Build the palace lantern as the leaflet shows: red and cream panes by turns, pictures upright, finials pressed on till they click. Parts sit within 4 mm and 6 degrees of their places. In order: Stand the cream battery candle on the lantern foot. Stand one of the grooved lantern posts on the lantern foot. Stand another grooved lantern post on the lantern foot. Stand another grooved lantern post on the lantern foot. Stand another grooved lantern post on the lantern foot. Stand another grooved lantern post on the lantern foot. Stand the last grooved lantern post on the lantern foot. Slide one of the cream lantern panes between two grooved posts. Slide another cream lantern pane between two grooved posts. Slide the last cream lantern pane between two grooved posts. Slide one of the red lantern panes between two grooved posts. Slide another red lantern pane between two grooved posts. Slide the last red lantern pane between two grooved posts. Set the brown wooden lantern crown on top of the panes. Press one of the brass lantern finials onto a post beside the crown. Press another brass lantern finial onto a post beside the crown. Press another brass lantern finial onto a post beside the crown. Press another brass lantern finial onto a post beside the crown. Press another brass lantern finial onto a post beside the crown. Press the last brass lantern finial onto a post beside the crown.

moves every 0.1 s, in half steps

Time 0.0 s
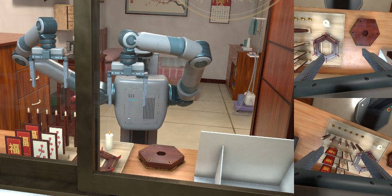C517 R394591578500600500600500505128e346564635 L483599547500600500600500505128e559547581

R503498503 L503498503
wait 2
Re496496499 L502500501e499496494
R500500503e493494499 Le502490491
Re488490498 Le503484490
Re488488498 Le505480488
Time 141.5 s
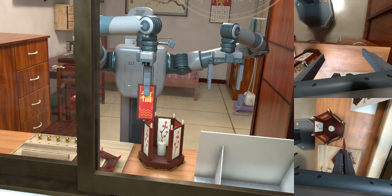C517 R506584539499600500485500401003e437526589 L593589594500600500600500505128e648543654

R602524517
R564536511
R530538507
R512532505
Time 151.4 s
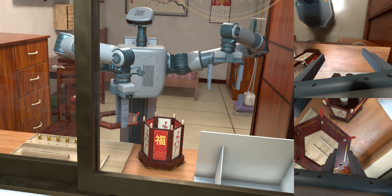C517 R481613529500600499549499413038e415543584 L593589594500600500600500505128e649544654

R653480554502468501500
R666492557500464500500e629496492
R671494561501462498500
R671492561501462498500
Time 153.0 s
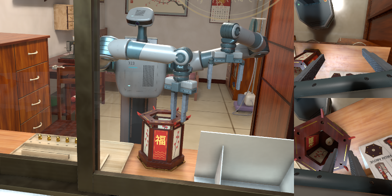C517 R537613548500600500578500438037e459545585 L593589594500600500600500505128e648543654

hold
hold
R496502502
R496508502500500503500
R496514502
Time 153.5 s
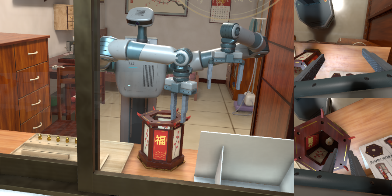C517 R536614547500600500578500438037e459546584 L593589594500600500600500505128e648543654

R496516502502500504500
R497518503
R497518503502498504500
R497518503
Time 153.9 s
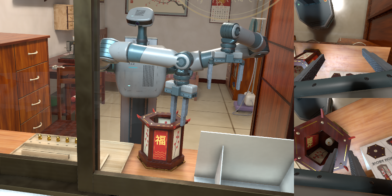C517 R536618547498600501578502438037e460548584 L593589594500600500600500505128e648543654

R497516503502500504500
hold
R496506502502500501500
R496502502
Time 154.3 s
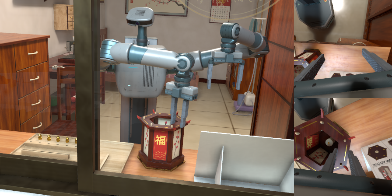C517 R536619547497600502578503438037e462549584 L593589594500600500600500505128e648543654

hold
hold
R496500502500500500517
R496496502
R496486502
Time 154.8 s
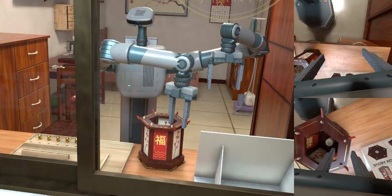C517 R536619547497600502579503438054e461549584 L593589594500600500600500505128e648543654

R493472505
R481454510e486470507
R461442519
R424450533
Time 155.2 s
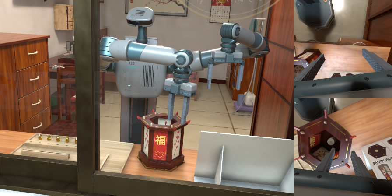C517 R534614548497600502579503438054e459545585 L593589594500600500600500505128e648543654

R386466546498500499500
R355484559
R337492568
R329496572e319476511
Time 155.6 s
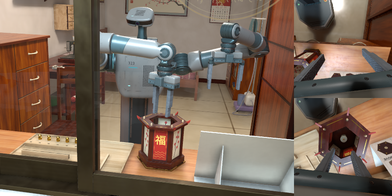C517 R516610555498600500579502438054e437539584 L593589594500600500600500505128e648543654

R328500573501500498500e320482523
R327504575
R329514574
R332538571
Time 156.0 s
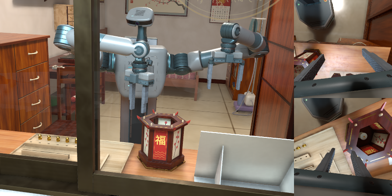C517 R490611566499600500579501438054e409536588 L593589594500600500600500505128e649544654

R340562568e345534543
R350588563501500498500
R358602562
R362610560
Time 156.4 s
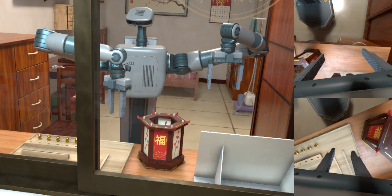C517 R467622575500600500579500438054e385542595 L593589594500600500600500505128e649544654

R365614560
R366614558e381576562
R366614558500500500500e382576574
R374606554e392572577
